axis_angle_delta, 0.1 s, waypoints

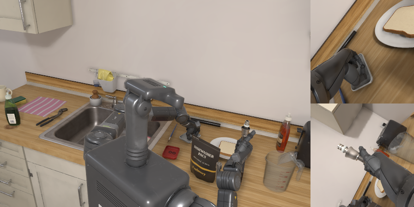R 518 -40 243, 55 80 26, 81 -58 7, 0, tips 64 97 78, 23 43 57, 5 43 52, -12 41 46, -28 38 49. L 667 275 2, 2 0 -100, -100 1 -2, 3, tips 18 -34 106, 18 -60 108, 7 -44 71, -10 -40 63, -21 -39 57. Base. Camera -418 -475 865, 64 62 -45, 70 -71 2

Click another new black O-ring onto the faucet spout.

right position: 0.0 -0.1 0.0; rotation: 0.06 0.61 -0.79 0.6; thumb: 0.1 -0.1 0.1; index: 0.0 0.2 -0.1; middle: 0.0 0.3 0.1; ring: 0.0 0.2 -0.1; little: 0.0 0.1 -0.1
left position: 0.0 0.0 0.6; rotation: -0.26 -0.39 -0.88 0.1; gripper: 0.2; thumb: 0.0 -0.1 0.0; index: 0.0 -0.1 -0.1; middle: 0.0 0.0 0.1; ring: 0.0 0.0 0.1; little: 0.0 0.0 0.0
base: 0.0 0.0 0.0
